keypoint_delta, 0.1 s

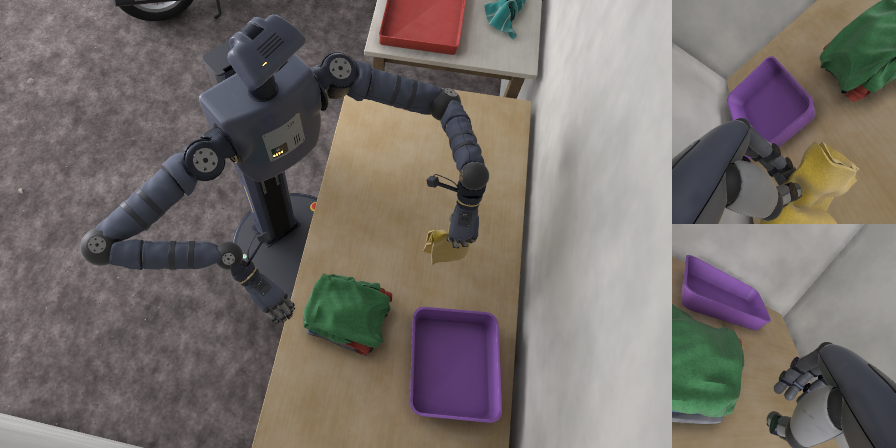R -176 1410 454, 23 95 -20, 73 -31 -61, 20, tips 15 29 124, 21 65 126, 4 65 125, -13 65 121, -27 66 109. L 298 1371 646, 3 99 13, 17 -13 98, 4, tips 18 -33 125, 21 -52 126, 6 -51 127, -13 -48 122, -28 -49 109. Base. Camera 2382, -2 89 45, 100 2 0

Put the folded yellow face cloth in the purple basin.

R499500500503499498496502503t500499500i500500500r500500500l500500500 L511500518496501497499500506t502462482i498523489m499515492r500500500l500500500 B500500482
